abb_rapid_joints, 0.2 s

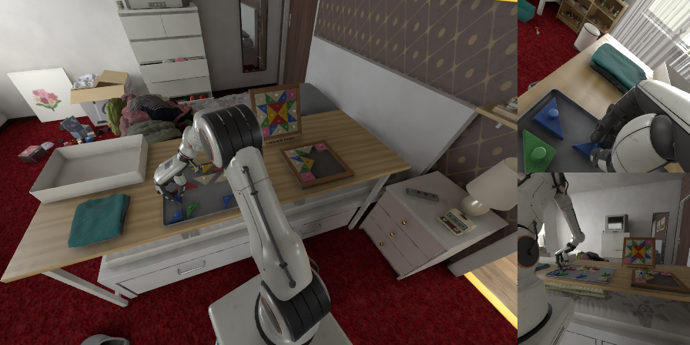R joints -1 36 92 33 64 -127, 653 162 36, 1 5 -100, 17 98 5, 6, tips 22 52 177, 33 79 178, 9 80 178, -14 57 86, -31 57 78. Torso joints 460. Base. Camera 12 116 728, 60 -35 -72, -50 -86 0
MoveAbsJ [-1.4,36.0,92.0,32.6,64.2,-127.3], vmax, fine, tool0;
g_MoveTo 5.9;
Set_thumb [21.5,52.0,176.5];
Set_index [33.4,78.8,178.4];
Set_middle [9.2,79.7,178.0];
Set_ring [-14.2,57.4,86.4];
Set_little [-30.6,57.5,77.7];
Set_torso [460.0];
Set_base [0.0,0.0,0.0];

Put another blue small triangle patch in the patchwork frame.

MoveAbsJ [-1.4,35.7,92.1,32.4,64.4,-127.1], vmax, fine, tool0;
g_MoveTo 0.0;
Set_thumb [22.3,56.6,174.9];
Set_index [32.7,76.2,177.5];
Set_middle [9.1,77.5,177.2];
Set_ring [-14.2,59.4,84.4];
Set_little [-30.1,57.8,76.5];
Set_base [-0.1,0.0,0.0];
